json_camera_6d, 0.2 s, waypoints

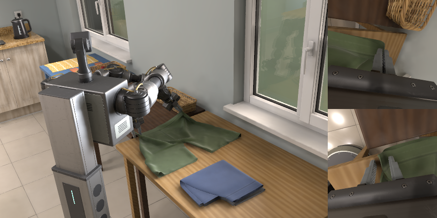R -162 155 2163, 15 79 59, 82 -44 38, 30. L 102 4 2271, 58 52 63, 61 -79 10, 3. Base. Camera 1836, -8 -90 -43
{"right": {"position": [-0.162, 0.155, 2.163], "rotation": [-0.559, -0.423, 0.713, 0.816, -0.436, 0.381], "gripper": 0.030}, "left": {"position": [0.102, 0.004, 2.271], "rotation": [-0.545, -0.325, 0.773, 0.607, -0.789, 0.096], "gripper": 0.003}, "base": [0.000, 0.000, 0.000]}

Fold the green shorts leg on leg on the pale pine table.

{"right": {"position": [-0.167, 0.142, 2.152], "rotation": [-0.559, -0.419, 0.715, 0.815, -0.435, 0.382], "gripper": 0.052}, "left": {"position": [0.102, 0.003, 2.271], "rotation": [-0.545, -0.325, 0.773, 0.607, -0.789, 0.095], "gripper": 0.000}, "base": [0.000, 0.000, 0.000]}
